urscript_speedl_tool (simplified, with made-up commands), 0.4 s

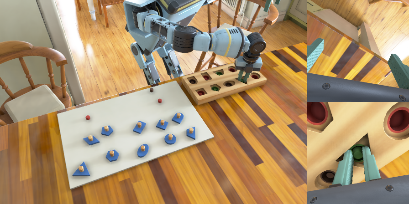R 441 811 885, 0 100 0, 99 0 -14, 17. L 630 607 1238, 0 100 0, 73 0 69, 110. Base. Camera 853, 0 74 67, 100 0 0

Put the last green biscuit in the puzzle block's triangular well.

right: speedl(in_tool([-0.002, 0.001, 0.002, 0.00, 0.00, 0.00]), a=5)
right: rq_move(180)
left: speedl(in_tool([0.000, 0.000, 0.000, 0.00, 0.00, 0.00]), a=5)
left: rq_move(0)
set_base([0.000, 0.000, 0.000])
